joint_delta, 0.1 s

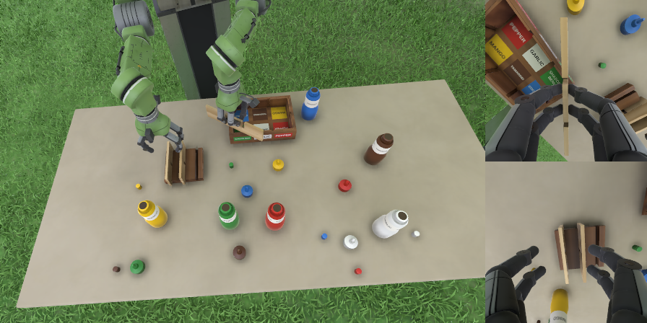R joints 6 -29 55 76 133 128 56, 410 -234 879, -1 -1 -100, 31 95 -1, 76, tips 18 -50 147, 18 42 147, -18 42 147, -18 -42 147. L joints -32 -20 53 69 134 129 -65, 400 1 888, 1 0 -100, 63 -77 1, 1, tips 19 7 146, 18 -10 146, -18 -9 146, -18 9 145. Torso joints 798. Base. Camera 929 -104 1595, -46 10 -88, 31 95 -5

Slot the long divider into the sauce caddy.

R445504461502539441557483t500509500i500488500m500488500r500512500 L534450503551495508561499t500473483i500537474m500536475r500465476 T503 B500500500
